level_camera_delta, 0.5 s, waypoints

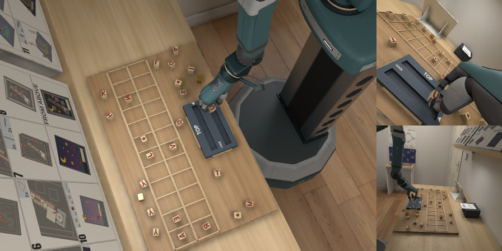R 97 1128 542, 1 100 -2, -89 0 -45, 8, tips 15 29 125, 15 61 125, 6 44 71. Base. Camera 1206, 2 92 39, 100 -2 0

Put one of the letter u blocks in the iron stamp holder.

R497506534500509500492t500504499i501496500m500500501 B500500500
